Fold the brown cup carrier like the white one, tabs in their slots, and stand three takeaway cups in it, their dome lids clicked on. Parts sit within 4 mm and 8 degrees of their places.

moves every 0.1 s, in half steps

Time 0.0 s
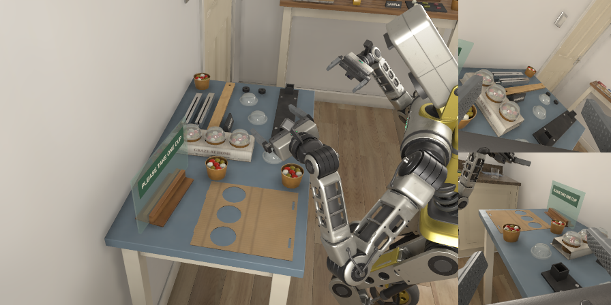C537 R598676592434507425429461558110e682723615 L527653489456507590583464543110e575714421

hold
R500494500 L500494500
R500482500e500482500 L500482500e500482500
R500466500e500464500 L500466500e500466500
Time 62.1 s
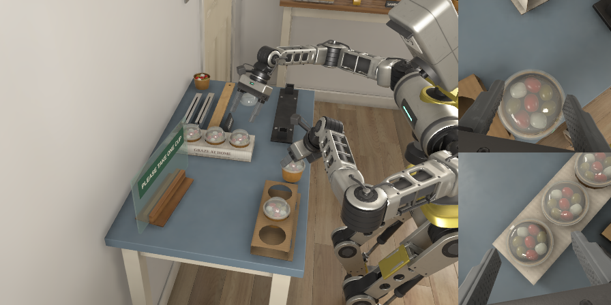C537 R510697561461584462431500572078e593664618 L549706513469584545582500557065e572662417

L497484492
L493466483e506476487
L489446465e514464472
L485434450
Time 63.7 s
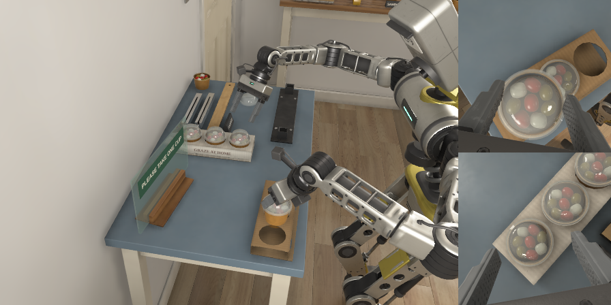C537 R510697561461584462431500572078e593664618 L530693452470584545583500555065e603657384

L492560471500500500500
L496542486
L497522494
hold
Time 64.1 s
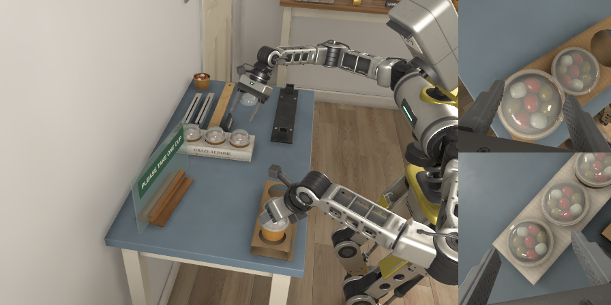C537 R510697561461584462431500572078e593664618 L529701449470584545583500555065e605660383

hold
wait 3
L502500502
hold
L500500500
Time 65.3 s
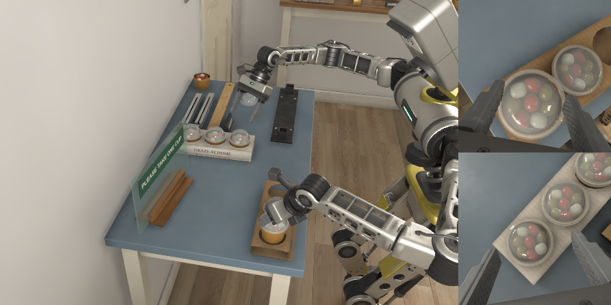C537 R510697561461584462431500572078e593664618 L529704449470584545583500555065e605661383

L500540500
L502532500
L500522500
L500512500
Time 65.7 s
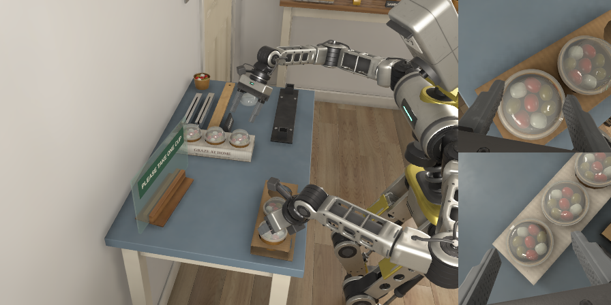C537 R510697561461584462431500572078e593664618 L529712450470584545583500555065e605663384

hold
hold
L500502500500500500513
hold
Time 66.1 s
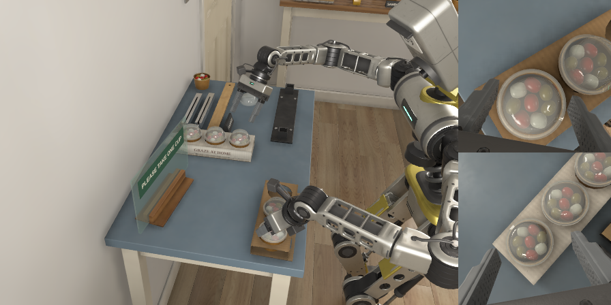C537 R510697561461584462431500572078e593664618 L529713450470584545583500555078e605663384

hold
hold
R505498509500506500500 L500488500
R514496524500514500500 L500470500500496500500
R524494543500522500500 L497444505500490500500
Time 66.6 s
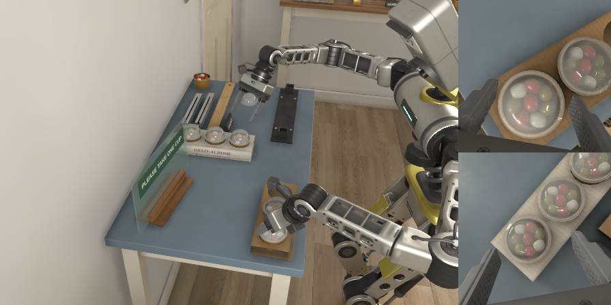C537 R512696563459584464434500575078e595664619 L529710450469584545583500556078e605663383

R533492558500528502500 L493420509500480498500
R538492565500532502500 L490430518498478498500e483472507
R538492567500534502500 L486464528498480498500
R538494565498534502500 L486490526500488498500
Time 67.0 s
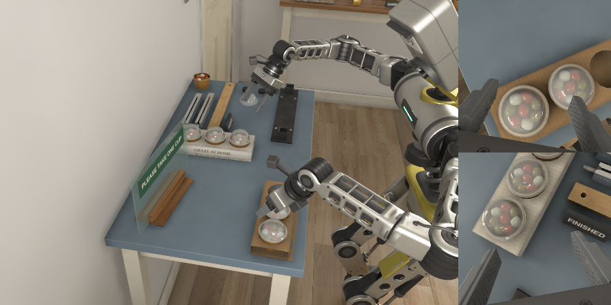C537 R520695577450583475454499589078e607662627 L527697453464585539573500568078e601658385

R538496565498534500500
R540498567500534500500 L498500502
R540500567500534502500
R540504567500534502500
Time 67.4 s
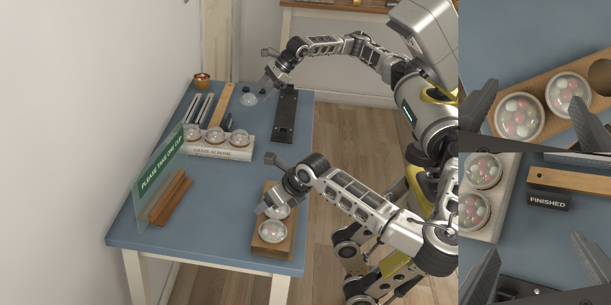C537 R528694591444582488479499598078e621660633 L526697455464585539572499569078e599658386

R538508565500534500500
R538516563500534500500
R535524560500534502500
R535534558500532502500
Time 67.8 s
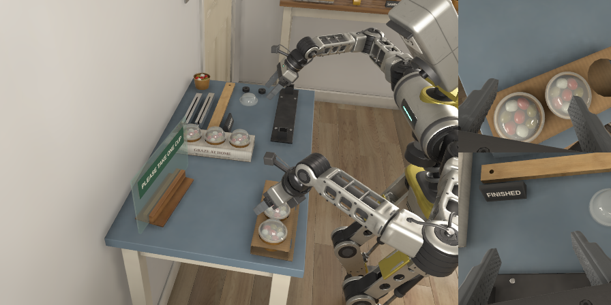C537 R537697605442582503505499600078e633657635 L526697455464585539572499569078e599658386

R534542556500532502500
R529540548500530502500
R524534537500524500500
R513522522500516500500
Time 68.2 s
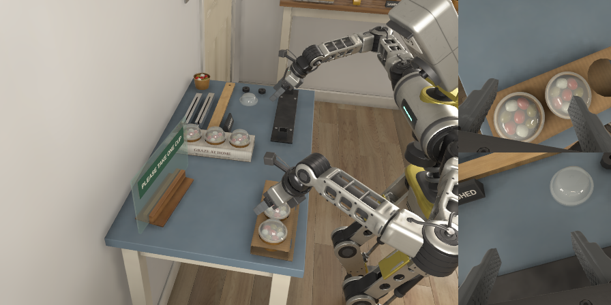C537 R543706616443581516527500596078e640656635 L526697455464585539572499569078e599658386

R505510509
hold
R500500500500500500500
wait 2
B504500495
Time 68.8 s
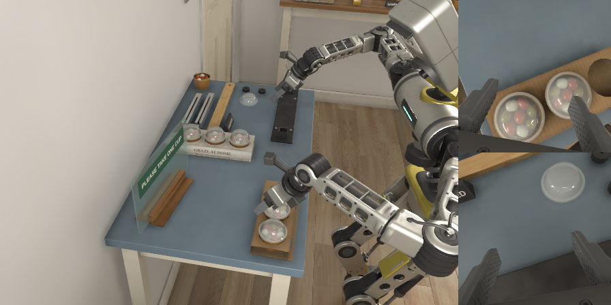C537 R544707617444581518530500595078e641655635 L526697455464585539572499569078e599658386

B515500481
R500500502 B529499463
L494504503 B540498449
B545498443
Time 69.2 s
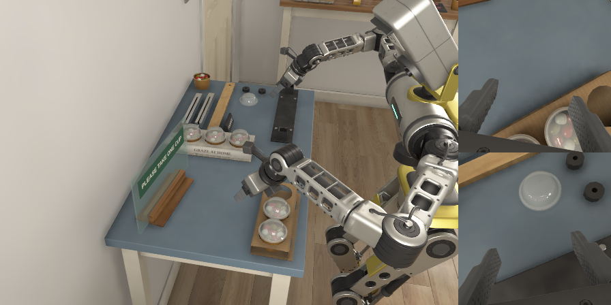C537 R545707626445581522537500593078e643655636 L514696465467585542577499563078e577658393

B543498446
B535498456
L502498500 B521499473
B509500493
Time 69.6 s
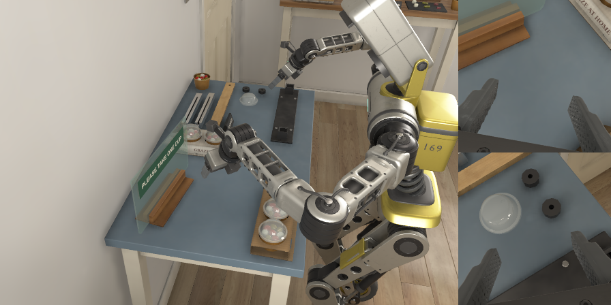C537 R546707643450581530551500586078e646655638 L491697490474585546586499550078e547658406

R501498496 L503496495 B512500510
B525501522
R494504501 B534501527
R494502501 L496504499 B532500524
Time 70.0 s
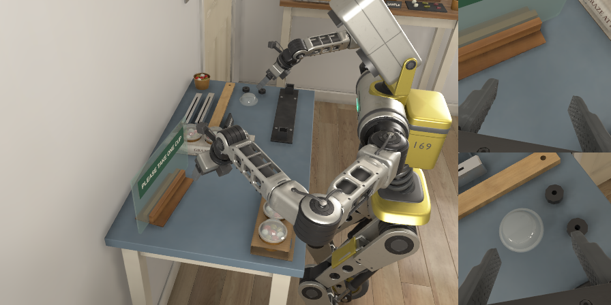C537 R530707640448581527546500589078e629655641 L483697484471585545584499555078e544658403

B518500513
R504498501 L504498501
hold
hold
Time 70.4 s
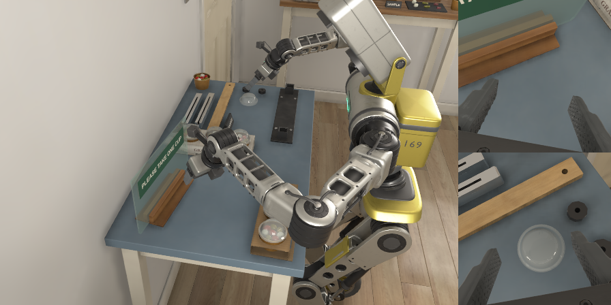C537 R523707639447581526544500590078e622655642 L480696482470585544582499557078e542658402

hold
hold
hold
R494522503500500500494
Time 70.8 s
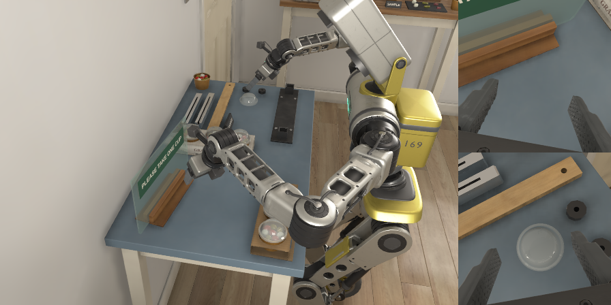C537 R523707640447581526544500590078e622655642 L480697482470585544582499557078e542658402

R487544506
R483560509
R485564506
R491556505
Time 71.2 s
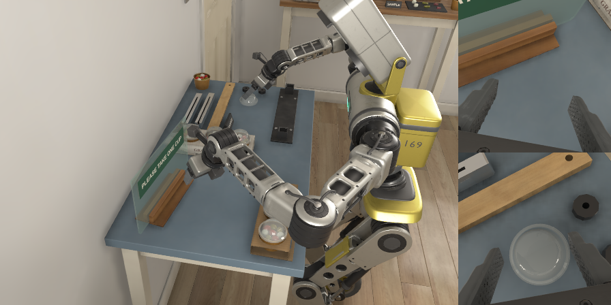C537 R520720641448581526544500590072e617658643 L480697482470585544582499557078e542658402

R494542503
R498522500
R500506500
hold
hold
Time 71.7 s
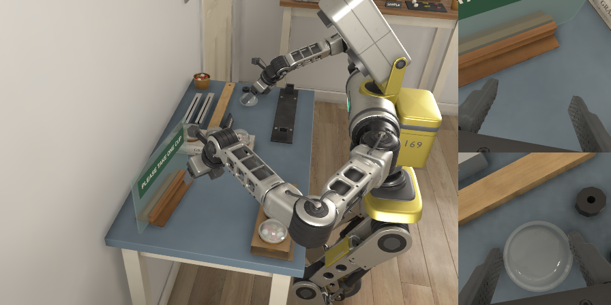C537 R519724641447581526544500590072e616660643 L480697482470585544582499557078e542658402

hold
R500500500500500500497
R500500500500500500496
R500500500500500500497
hold
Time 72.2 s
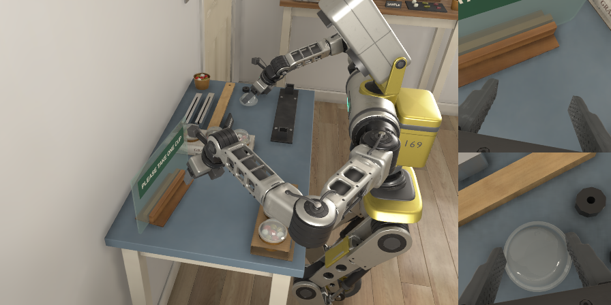C537 R519724641447581526544500590067e616660643 L480697482470585544582499557078e542658402

R500500500500500500497
hold
R498496500
R494480503
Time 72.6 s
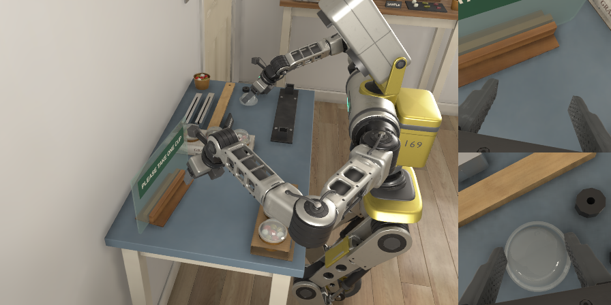C537 R519724641447581526544500590064e616660643 L480697482470585544582499557078e542658402

R489458508500502500497
R470436518500502500496
R450426530500502500508
R431436542500504500508
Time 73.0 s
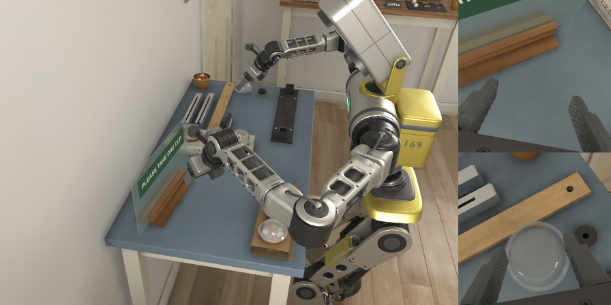C537 R511710646448581527546500589062e612660643 L480697482470585544582499557078e542658402

R418452548500506500500
R411474553
R409492556502504500500e411512485
R407500558502504502508
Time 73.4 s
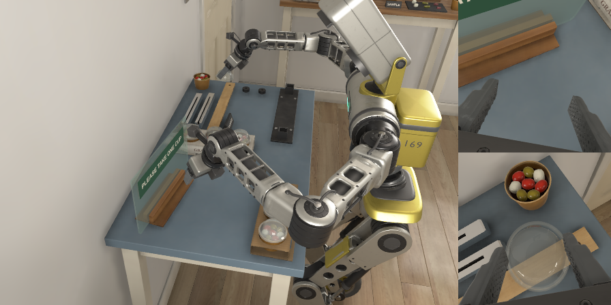C537 R491705658449581528549500587061e594664641 L480697482470585544582500557078e542658402

R407498558502504502500
R416502551500504502500
R426504545502504502500
R439508539502504502500
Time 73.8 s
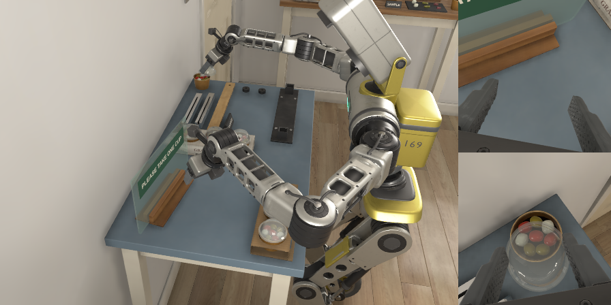C537 R475705668449581529550501586061e573665632 L480697482470585544582500557078e542658402

R456518529
R472522518502502500508
R487514510
R497502505502502500508
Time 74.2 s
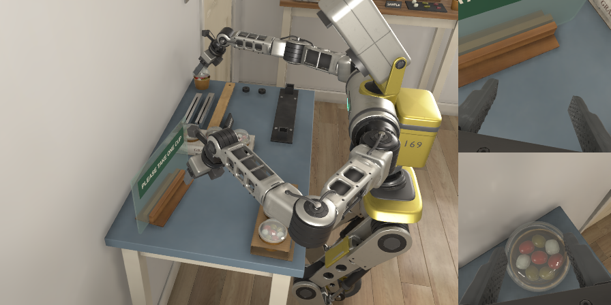C537 R468709672450581530552500586063e561665624 L480697482470585544582499557078e542658402

hold
R500500500500500500508
hold
R500500500500500502508
hold
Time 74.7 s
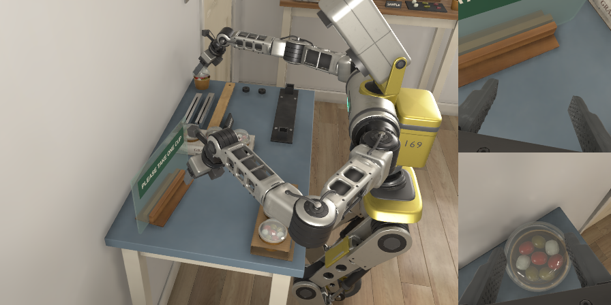C537 R468708672450581531552500585065e561665625 L480697482470585544582499557078e542658402

R502500502500500500500
R500502500
hold
R500500498500500500508
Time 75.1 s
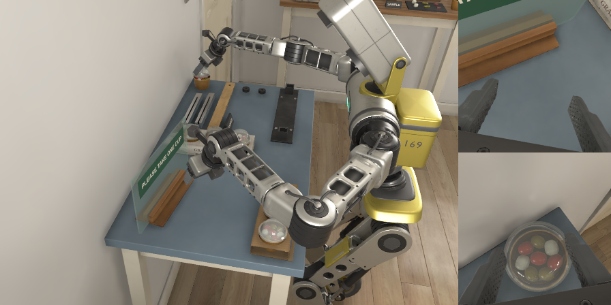C537 R468709672450581531552500585065e562665625 L480697482470585544582499557078e542658402

hold
hold
hold
R504508501493500505500
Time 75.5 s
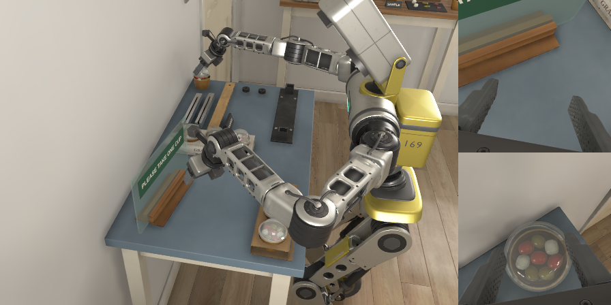C537 R469709672449581530552501585065e562665625 L480697482470585544582499557078e542658402

R508516501485500508500
R506516501489500506500
R500510498
R497506494
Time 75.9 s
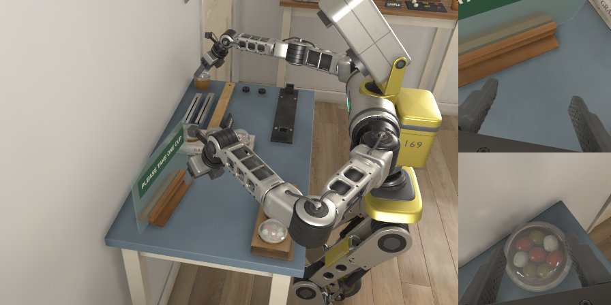C537 R469712672446581525552508585065e564667626 L480697482470585544582499557078e542658402

R497504494504500497500
R498506498509500495500
R498508498513500494500
hold
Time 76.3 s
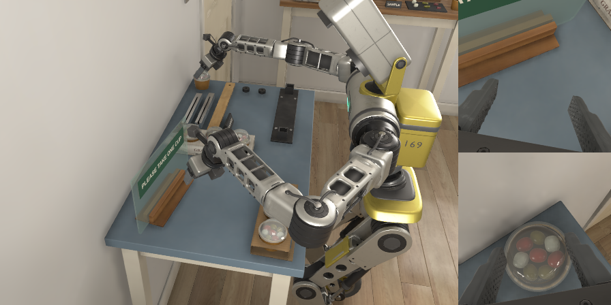C537 R469713671449580531552500585065e563667626 L480697482470585544582499557078e542658402

R500504500502500498500
hold
hold
R500510500
R500518500
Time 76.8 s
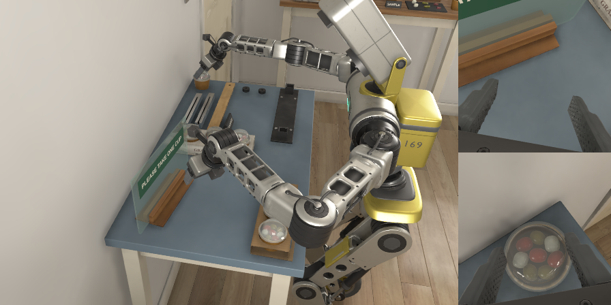C537 R469713671449580531552500585065e563667625 L480697482470585544582499557078e542658402

R500524500
R500528500
R500528500
R500526500
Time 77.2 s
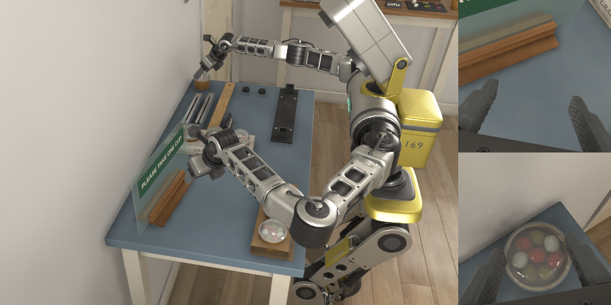C537 R469713671448580531552500585065e563667625 L480697482470584544582499557078e542658402

R500516500
R500504500
R500486500
R500470498
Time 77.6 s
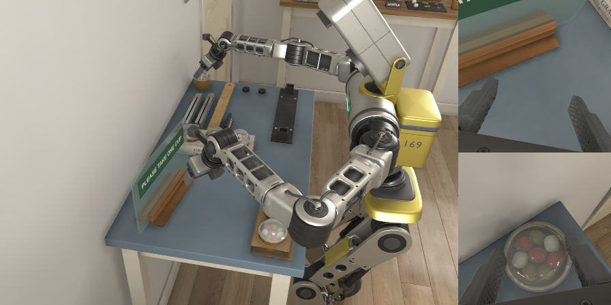C537 R469711671450581531552500585065e563667625 L480697482470585544582499557078e542658402

R500464498
R500472500
R500486502
hold
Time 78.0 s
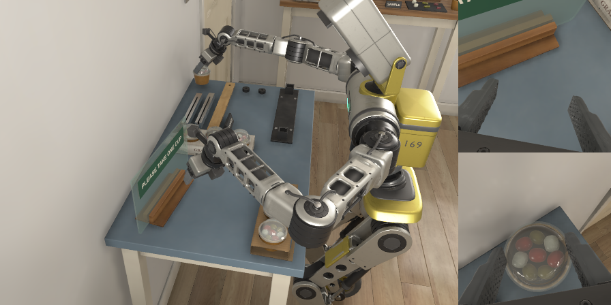C537 R469707671450581531552500585065e563664626 L480697482470585544582499557078e542658402

R500498500
hold
R500496500500498500500
R500478498500494500500
R501454496500490500500
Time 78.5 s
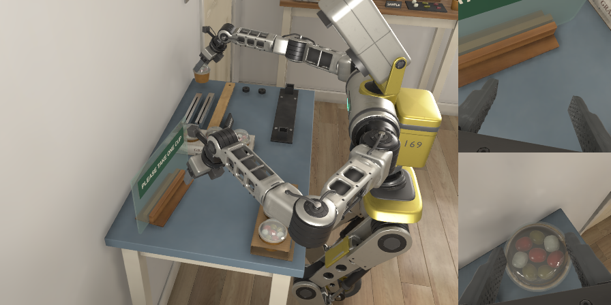C537 R469703671449581529549500587065e563663626 L480697482470585544582499557078e542658402

R505432481500480500500
R512424460500474500500
R522448432500472500500
R531480411500472500500
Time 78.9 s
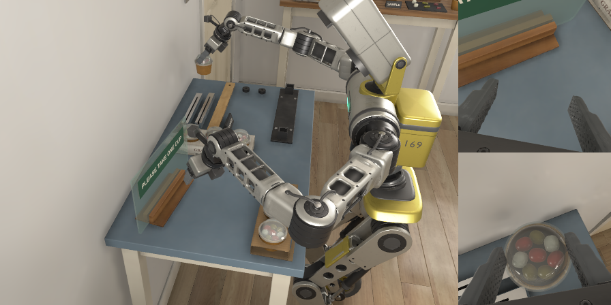C537 R473690660444581519532500595065e570660632 L480697482470585544582499557078e542658402

R536500398500474500500
R539502393498474500500
R539502393498472498500
R539504393500472498500
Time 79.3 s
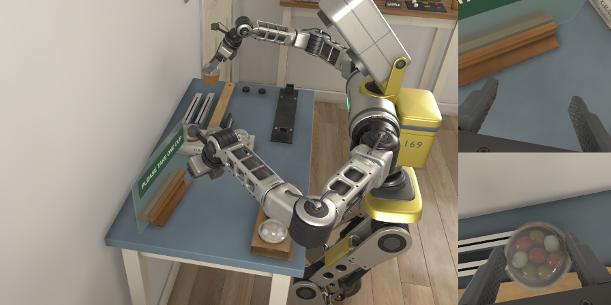C537 R480690640442581509515500599065e582662638 L480697482470585544582499557078e542658402

R539504391500474500500
R539502391498474500500
R539500393498472498500
R539502391498472498500
